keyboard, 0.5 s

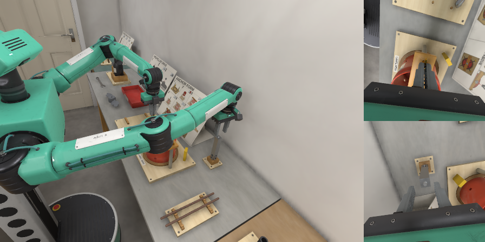R 232 547 705, 1 100 1, -87 1 -50, 42. L -110 557 839, -2 100 1, 83 1 55, 3. Base. Camera 768, 5 58 81, 100 -8 0

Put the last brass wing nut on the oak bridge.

R> a1 f7 L> a1 f3 z40
